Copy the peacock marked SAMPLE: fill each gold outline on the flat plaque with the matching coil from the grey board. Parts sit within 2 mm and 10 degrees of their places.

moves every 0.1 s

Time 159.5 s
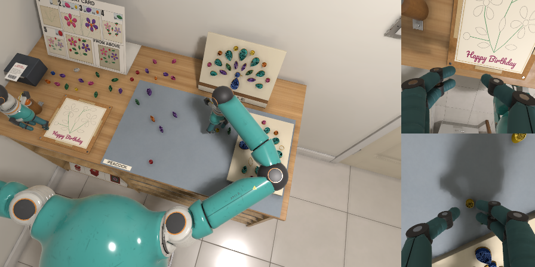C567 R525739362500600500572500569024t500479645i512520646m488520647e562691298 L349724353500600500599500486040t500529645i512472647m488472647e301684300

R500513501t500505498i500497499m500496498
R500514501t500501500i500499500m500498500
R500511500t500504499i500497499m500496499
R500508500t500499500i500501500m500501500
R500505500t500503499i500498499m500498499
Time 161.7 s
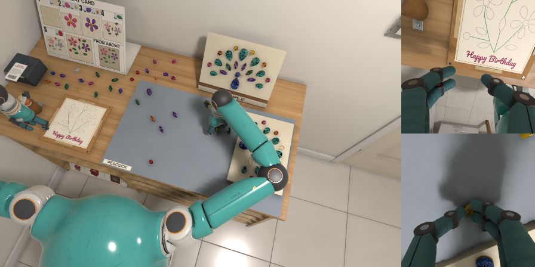C567 R525743362500600500572500569006t500488645i512511646m488511647e563692298 L349724353500600500599500486040t500529645i512472647m488472647e301684300

R505483497501503500500e500491496
R511480493500505500500t500504499m500496499e503489489
R524484485500510500500
R537492478500516500500
R546497472500521500500i500498500
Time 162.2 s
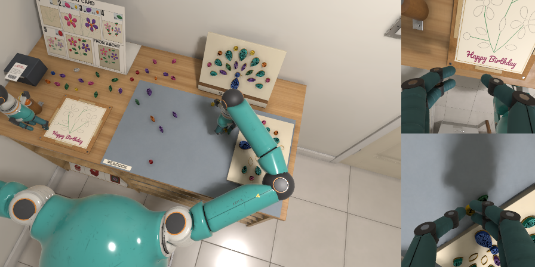C567 R535735356500600500582500557006t500488645i512510646m488512647e566688288 L349724353500600500599500486040t500529645i512472647m488472647e301684300

R550499469500524500500
R551500469500525500500
R551500469499524500500
R551500469499524500500
R550500470500524499500
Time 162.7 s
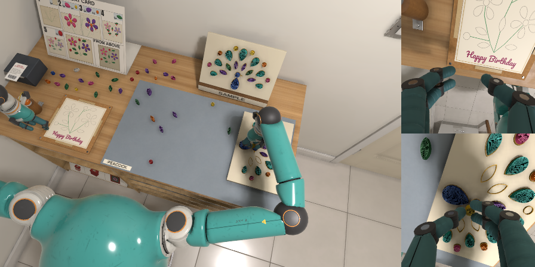C567 R563735339500600500599500515006t500488646i512511647m488512647e570684264 L349724353500600500599500486040t500529645i512472647m488472647e301684299

R546500472500524499500
R541501475500524500500e498498478
R535503479500520500500m500495498
R527505484500515500500
R517509490499509500500t500505498
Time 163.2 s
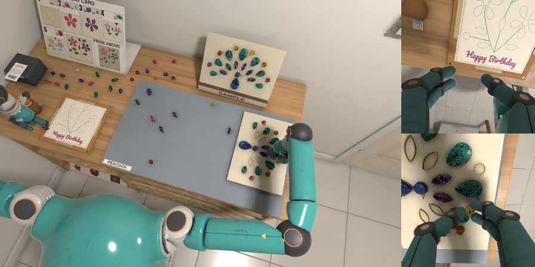C567 R584736326500600500597500475006t500488646i512511647m488511647e568682253 L349724353500600500599500486040t500529645i512472647m488472647e301685300

R507510496500504499500
R502507499
hold
hold
R500502500
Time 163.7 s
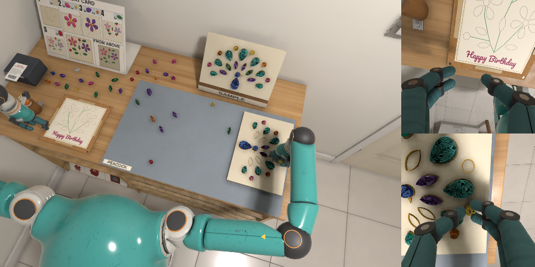C567 R586739325501600500596500472006t500488646i512511647m488511647e568682252 L349724353500600500599500486040t500529645i512472647m488472647e301685300

R501504500
R501504500
R500503500
R499502500
R500502500
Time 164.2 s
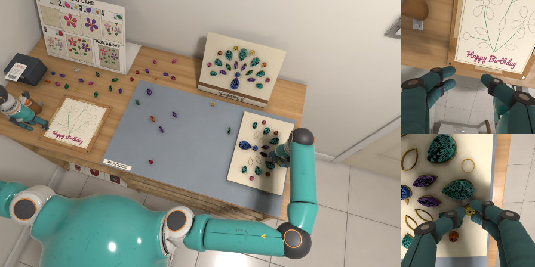C567 R586741325501600500596500472006t500488646i512511647m488511647e568682252 L349724353500600500599500486040t500529645i512472647m488472647e301685300

hold
R500501500
hold
Ri500497498
Rt500504499i500497499m500497499
Rt500501500i500499500m500499500
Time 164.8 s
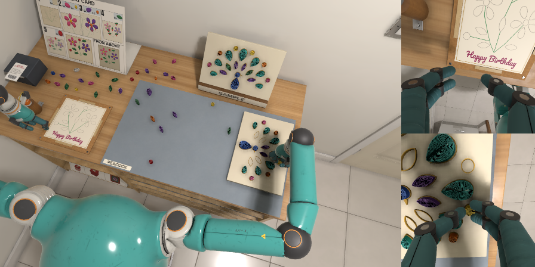C567 R586741325501600500596499472006t500488646i512511647m488511647e568682252 L349724353500600500599500486040t500529645i512472647m488472647e301685300

Rt500499500i500501500m500501500
Rt500498500i500503500m500502500
Rt500497499i500504500m500504500
Rt500496499i500505500m500505500
Rt500492500i500509500m500511501
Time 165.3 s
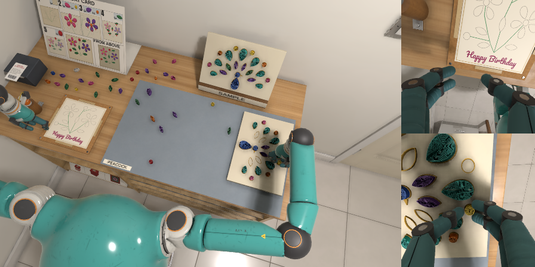C567 R586741325501600500596500472013t500484645i512514647m488514646e568682252 L349724353500600500599500486040t500529645i512472647m488472647e301685300

Ri500507500m500508500
Rt500496500m500505500
Rm500501500
R500499500
R500497500
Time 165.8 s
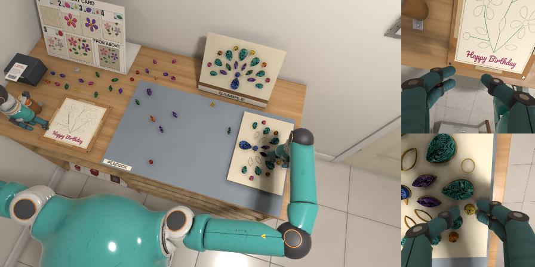C567 R586741325501600500596500472026t500478645i512521647m488521647e568682252 L349724353500600500599500486040t500529645i512472647m488472647e301685300

R500494500
R500491500
R498488500
R490489504500499500500
R479491510499498500500
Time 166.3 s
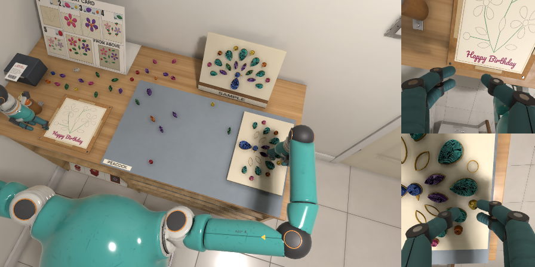C567 R583736326501600501596500473026t500479645i512521647m488521647e568682252 L349724353500600500599500486040t500529645i512472647m488472647e301685300

R466495517499495500500
R454498523500493500500
R447500526500491500500
R444500527500491501500
R442500528500490501500
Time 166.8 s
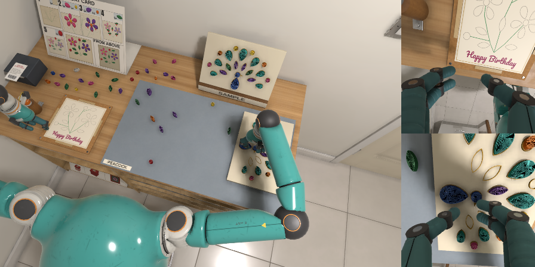C567 R556735339500600500599500487026t500478645i512521647m488521647e569684264 L349724353500600500599500486040t500529645i512472647m488472647e301685300

R442500528500490500500
R442500528500491500500e494505547
R443500528500491501500
R441500528500490501500
R442501528500490500500
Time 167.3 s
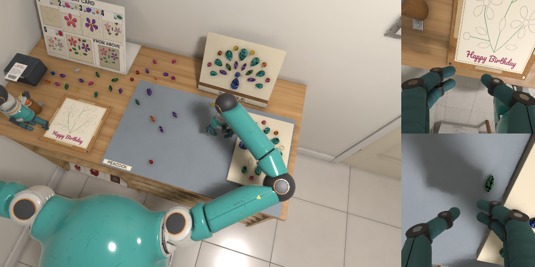C567 R524735354500600500600500506026t500478645i512521647m488521647e565688289 L349724353500600500599500486040t500529645i512472647m488472647e301684300

R442500529500491500500
R443500528500491501500e471502550
R443500528500490501500
R442500528501490500500
R443500528501491500500
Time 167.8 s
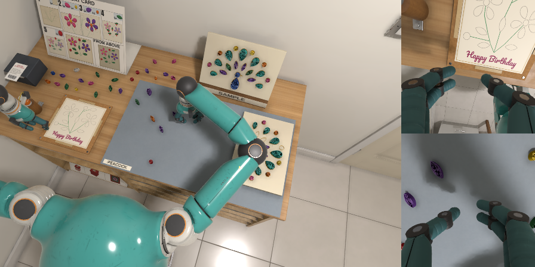C567 R492735370500600500597500524026t500478645i512521647m488521647e548690317 L349724353500600500599500486040t500529645i512472647m488472647e301684300

R442500528500491501500
R442500528500490501500e450498535
R442500527501490500500
R442500528501491500500
R441501528500491501500
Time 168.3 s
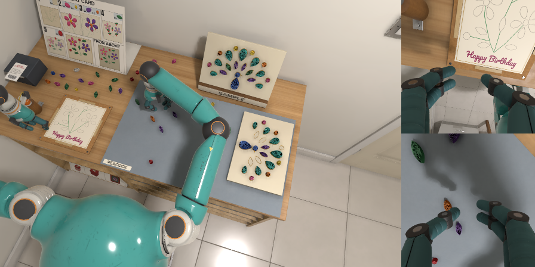C567 R461735385500600499592500540026t500478645i512521647m488521647e519690336 L349724353500600500599500486040t500529645i512472647m488472647e301684300

R444501527500490501500
R449500525501490500500
R457502520501492500500
R467505516501493501500
R479508511
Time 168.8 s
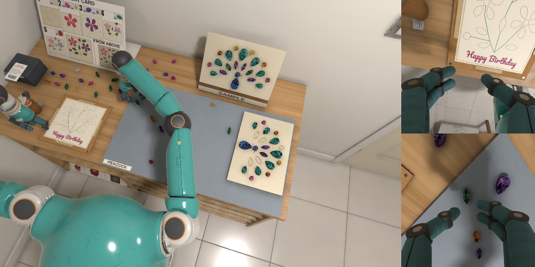C567 R437736396500600499584500554026t500478645i512521647m488521647e487691341 L349724353500600500599500486040t500529645i512472647m488472647e301684300

R489510507501498500500
R496507503501499500500
hold
hold
hold
hold
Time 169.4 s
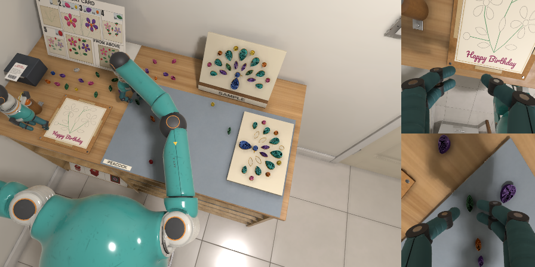C567 R435738397500600500584500555026t500478645i512521647m488521647e483692341 L349724353500600500599500486040t500529645i512472647m488472647e301684300

R501507501500502500500t500502499i500498499m500498499
R501513502500503500500t500505499i500495499m500495499
R501514501t500501500i500498500m500498500
R500510500t500503499i500497499m500497499e502501501
R501508500t500498500i500501500m500501500
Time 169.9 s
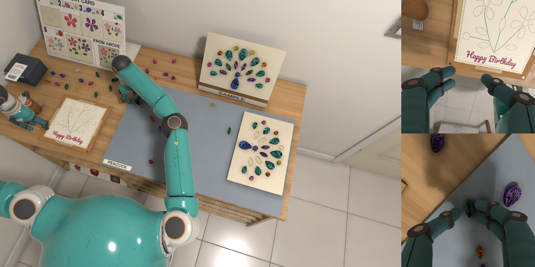C567 R436744397500600500585500553020t500481645i512518646m488518646e484694341 L349724353500600500599500486040t500529645i512472647m488472647e301684300

R500505500t500499501i500500501
Rt500499501i500501501m500501501
R500501500
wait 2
Rt500505500i500494500m500495500
hold
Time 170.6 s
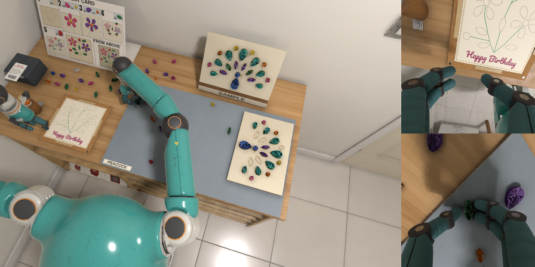C567 R436745397500600500585500553017t500483645i512517647m488517647e485695341 L349724353500600500599500486040t500529645i512472647m488472647e301684300

Rm500494500
Rt500505500i500494500m500494500
Rt500505500i500494500m500494500
Rt500499500i500494500m500494500
Rt500502499i500497499m500497499
Rt500506497i500496497m500496497
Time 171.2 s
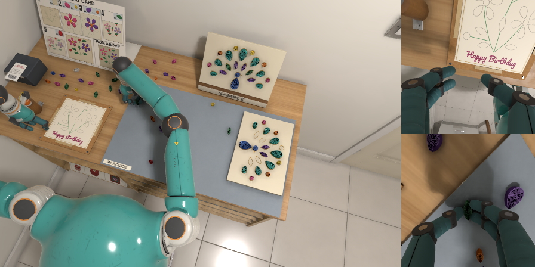C567 R436745397500600500585500553009t500485646i512511647m488511647e485695341 L349724353500600500599500486040t500529645i512472647m488472647e301684300

R500499500t500508497i500498498
R500497500t500508497i500496498m500496498
R500493500
R500489500m500495499
R503484499500499500500
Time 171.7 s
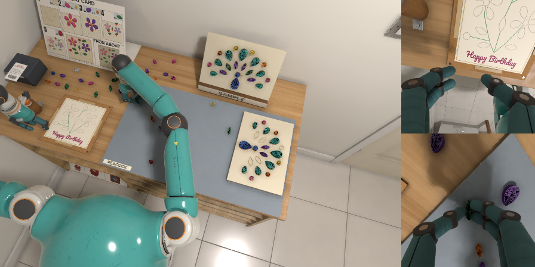C567 R436741397500600500585500553008t500487645i512511647m488512647e484693341 L349724353500600500599500486040t500529645i512472647m488472647e301684300

R509480497500497500500
R522481492500494500500
R538488487500489500500
R551495483500485500500
R557498480500482500500e565500490
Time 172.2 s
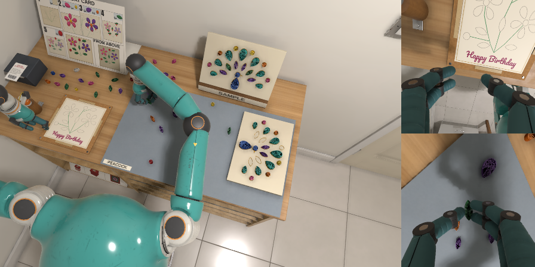C567 R454735391500600501573499568008t500487645i512511647m488512647e503691340 L349724353500600500599500486040t500529645i512472647m488472647e301684299

R559499479500481500500e563500483
R560500479500481500500e559502480
R559500479499482500500e554504476
R560500479499482500500e550501472
R559500479499481500500
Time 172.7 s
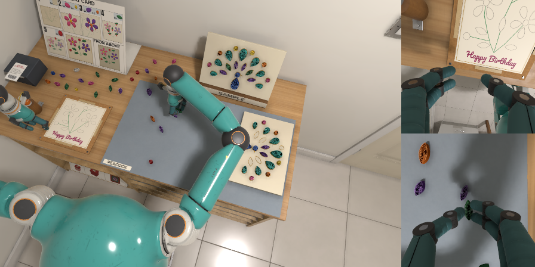C567 R487735379500600501545499589008t500487645i512511647m488511647e535691328 L349724353500600500599500486040t500529645i512472647m488472647e301685300

R558500479499481500500
R559500479500482500500
R559500480500482500500
R559500479499481499500e531498461
R558500479499481499500e527496460
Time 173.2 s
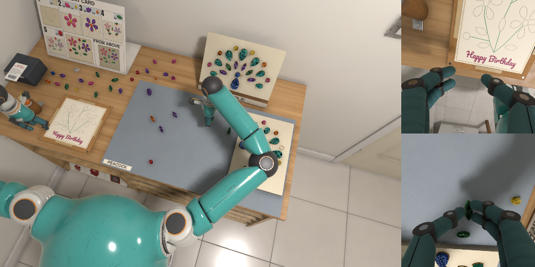C567 R519735368500600500511500599008t500487645i512511647m488511647e556692308 L349724353500600500599500486040t500529645i512472647m488472647e301684299

R558500479500482500500e524494458
R558501480500482500500
R558500480500481500500
R558500479500481500500
R556500480500481500500
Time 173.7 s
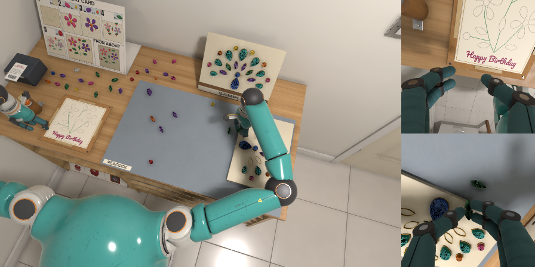C567 R551735357499600500477499597008t500487645i512511647m488511647e567690286 L349724353500600500599500486040t500529645i512472647m488472647e301684299

R553500482500481499500
R546502484500483499500
R537504487500486500500
R527507491500490500500
R515510495500494499500
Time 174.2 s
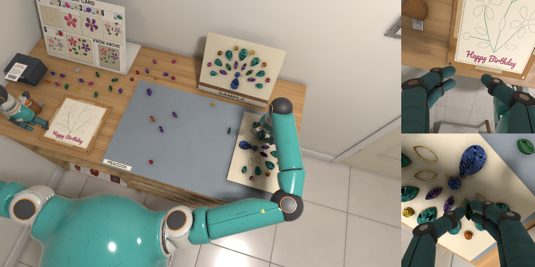C567 R572737350499600500453499588008t500487645i512511647m488512647e569688276 L349724353500600500599500486040t500529645i512472647m488472647e301684299

R507509498
R502505499
hold
hold
hold
R500502500
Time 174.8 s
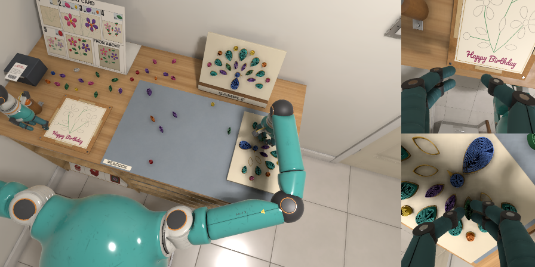C567 R573739349500600500452500588008t500487645i512511647m488512647e570689275 L349724353500600500599500486040t500529645i512472647m488472647e301684300

R499504501t500506498m500494498
R500504500
R500503500
R500503500
R500503500
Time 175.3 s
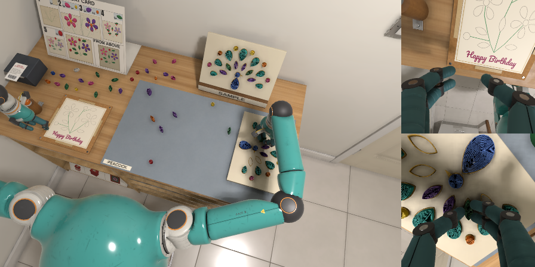C567 R573741349500600500452500588008t500486645i512511647m488511647e570689275 L349724353500600500599500486040t500529645i512472647m488472647e301684300

hold
hold
hold
Rt500503499i500498500m500497499
Rt500499500i500499500m500499500
Rt500498500i500501500m500502500
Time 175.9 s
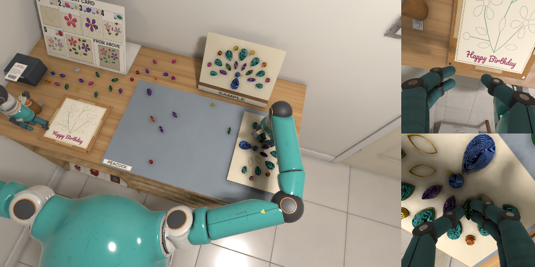C567 R573741349500600500452500588009t500485646i512512647m488512647e570689275 L349724353500600500599500486040t500529645i512472647m488472647e301684300

Rt500497500i500503500m500503500
hold
Rm500502500
Rt500501500i500502500m500502500
Rt500501500
R500499500
R500496500
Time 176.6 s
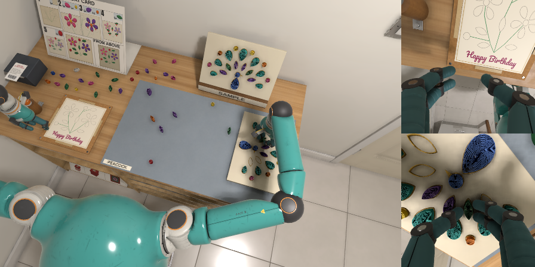C567 R573741349500600500452500588014t500484646i512515647m488515647e570689275 L349724353500600500599500486040t500529645i512472647m488472647e301684300

R500492500
R500489500
R500491500
hold
R500499500
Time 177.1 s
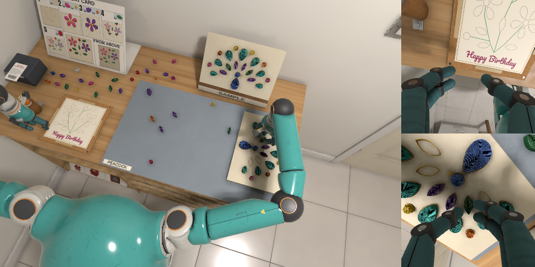C567 R573737349500600500452500588014t500484646i512515647m488515647e569688275 L349724353500600500599500486040t500529645i512472647m488472647e301684300

hold
hold
R492496502500496500500t500494500i500505500m500505500
R484493505500491500500
R473494510500483500500
R463498513500477500500
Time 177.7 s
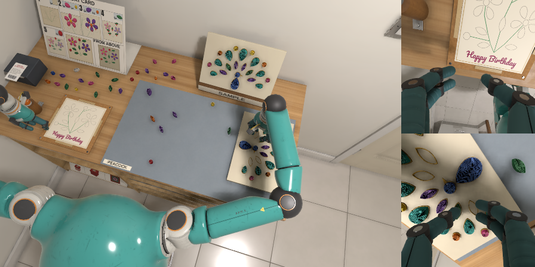C567 R564735352500600500436500577024t500478646i512520647m488520647e569689278 L349724353500600500599500486040t500529645i512472647m488472647e301684300

R454500516500474500500e495502522
R447499518500472500500e493502527
R443499520500471500500e490503533
R443501520500471501500
R443501520500471501500
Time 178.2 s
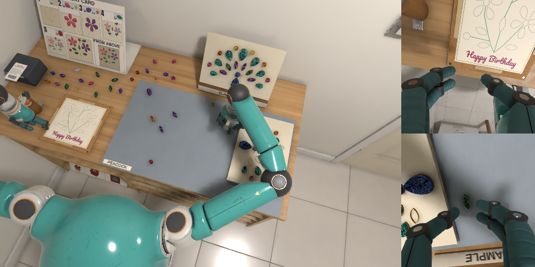C567 R534735363500600500406500534025t500478646i512520647m488520647e564691293 L349724353500600500599500486040t500529645i512472647m488472647e301684300

R443500520500471500500
R443500520500472500500
R443500520500472500500
R443500520500471500500e469503540
R443500520500471501500e467499537
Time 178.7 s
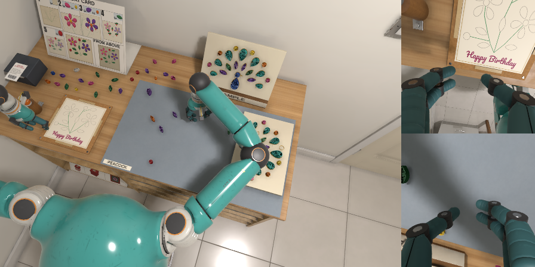C567 R503735373500600500402500480025t500478646i512520647m488520647e551694315 L349724353500600500599500486040t500529645i512472647m488472647e301684300

R446500519500472501500
R453501516500473500500
R460502514501475500500
R469505511501480501500
R481508507500488501500
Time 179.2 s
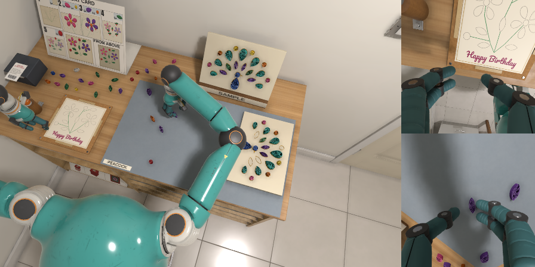C567 R481736381500600500420500440025t500478646i512520647m488520647e533695330 L349724353500600500599500486040t500529645i512472647m488472647e301685300

R490509504500495500500
R496506501
R499502500
hold
hold
hold
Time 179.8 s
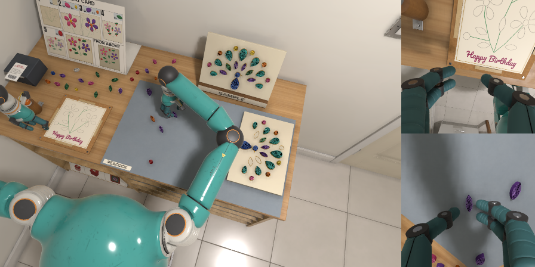C567 R479738382500600500422500438025t500478646i512520647m488520647e531697331 L349724353500600500599500486040t500529645i512472647m488472647e301685300

R500507500
R500514499
R500515500
R500511500
R500508500
